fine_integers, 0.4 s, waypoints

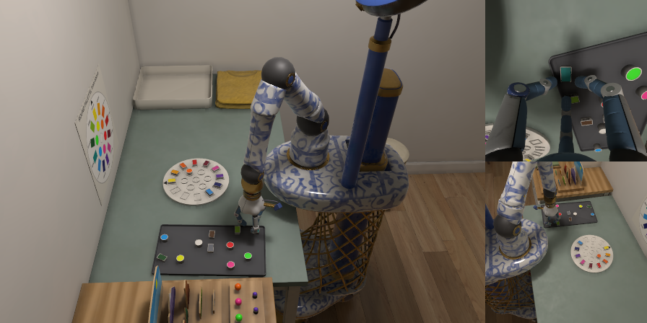R 282 222 45, 0 1 -100, 73 68 1, 34, tips 0 -25 147, 22 12 147, -21 13 146. Base. Camera 347 1234 1262, -3 -74 -67, -100 4 0
28197,22177,4550,-12498,-28820,-91,3371,0,-2477,14690,2153,1229,14690,-2140,1294,14631,0,0,0

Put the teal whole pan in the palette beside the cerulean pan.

28199,22661,2758,-12513,-28808,-93,3402,0,-2562,14634,2147,1215,14694,-2153,1290,14627,1,-5,0
